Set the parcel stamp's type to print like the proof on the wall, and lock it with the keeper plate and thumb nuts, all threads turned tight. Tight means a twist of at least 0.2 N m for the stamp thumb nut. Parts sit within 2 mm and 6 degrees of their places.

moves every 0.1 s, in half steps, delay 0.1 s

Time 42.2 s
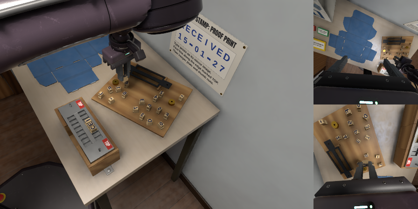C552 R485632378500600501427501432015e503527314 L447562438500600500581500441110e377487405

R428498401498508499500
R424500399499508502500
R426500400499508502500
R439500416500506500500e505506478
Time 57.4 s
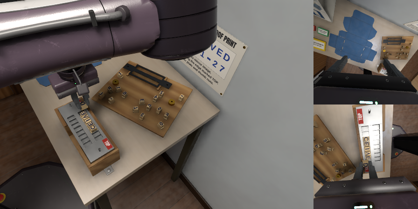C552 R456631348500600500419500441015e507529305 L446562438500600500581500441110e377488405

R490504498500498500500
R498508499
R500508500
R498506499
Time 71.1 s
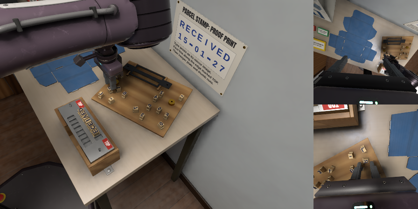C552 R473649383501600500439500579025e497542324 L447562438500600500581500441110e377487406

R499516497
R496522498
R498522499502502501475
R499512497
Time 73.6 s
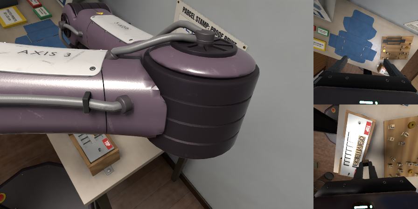C552 R472631335500600501560499580015e511535278 L447562438500600500581500441110e377487406

R498500460499532502500
R497500481500516500500
R499504493
R498510499
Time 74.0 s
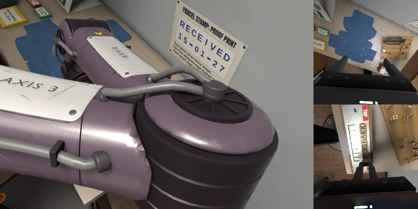C552 R472631325500600501579500561015e510536267 L447562437500600500581500441110e377487406

R497508501
R496504498
R496502498
hold
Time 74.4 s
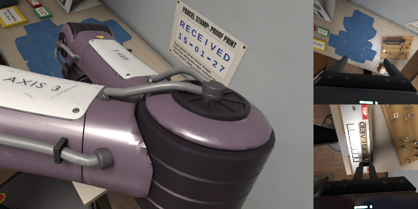C552 R472633324500600500580500560015e510537268 L447562438499600500581500441110e377487406

hold
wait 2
R497498501
R497498503
hold
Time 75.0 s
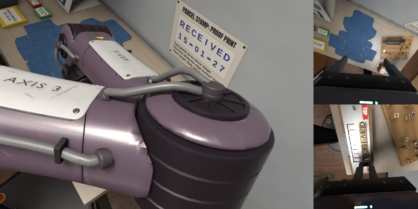C552 R472633324500600500580500561015e510537268 L447562438500600500581500441110e377487406

hold
hold
R499508497
R500518496
R499520497
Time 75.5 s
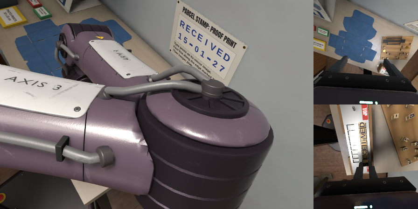C552 R472634325500600500580500561015e510538268 L447562438500600500581500441110e377487406

R498516499
R497514501
R496512498
R496506498
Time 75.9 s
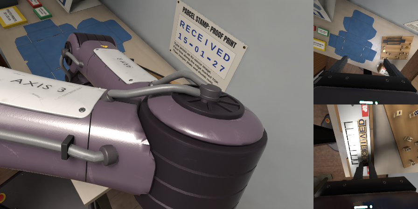C552 R472638324500600500580500561015e510539269 L447562438499600500581500441110e377487406

hold
hold
R498500499500500500510
hold
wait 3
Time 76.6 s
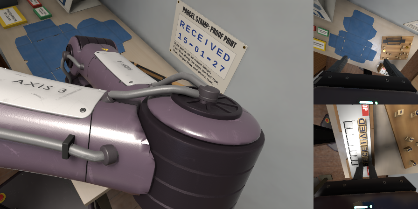C552 R472639324500600500579500561015e510540269 L447562438500600500581500441110e377487406

hold
hold
hold
R497488501
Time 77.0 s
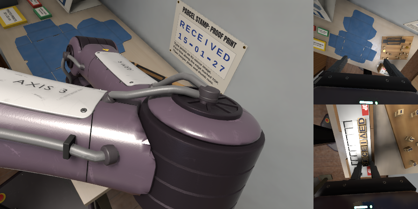C552 R472639324500600500580500561025e510540269 L447562438499600500581500441110e377487406

R497472501
R504468506500500500496
R514476517500496500500e504480511
R530488537500492500500e506482527
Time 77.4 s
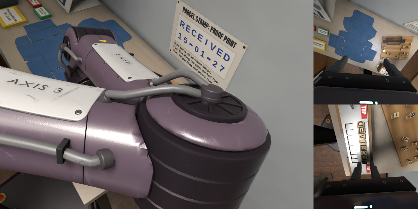C552 R473635325500600500580500561025e510538268 L447562438499600500581500441110e377487406

R547500558498488499500
R560510572498484499500
R568516580500482500500
R572518584503482499500
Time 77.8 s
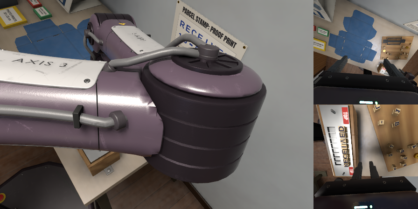C552 R483635337500600499574500567021e511536276 L447562438499600500581500441110e377487406

R572520584501482498500
R570522583500482500500e493502580
R571522586500482500500
R572522584501482498500
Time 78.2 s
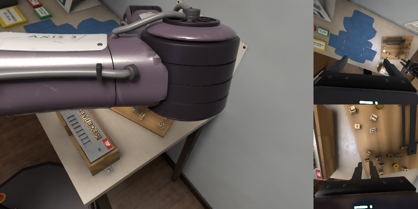C552 R499640356499600499564501577021e511537291 L447562438500600500581500441110e377487406

R572522584503482499500
R565520575503484499500
R552514560501486498500
R533508539501490498500
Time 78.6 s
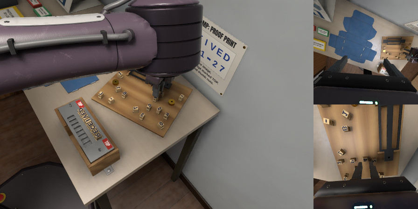C552 R516646376499600500552501586021e506540309 L447562438499600500581500441110e377487406

R517504521
R506504507
R500506500501500498500
R499508497
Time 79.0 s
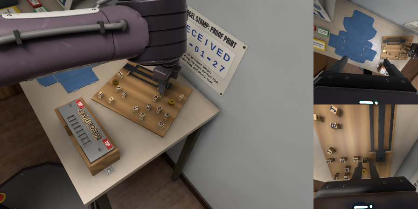C552 R520647380500600500549500587021e502542316 L447562438500600500581500441110e376487406

R499506497
hold
hold
R496498498
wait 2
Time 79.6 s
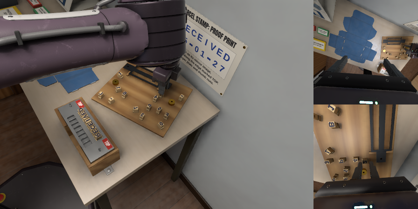C552 R520648380500600500549500587021e502543316 L447562438500600500581500441110e377487406

hold
hold
hold
R498498495
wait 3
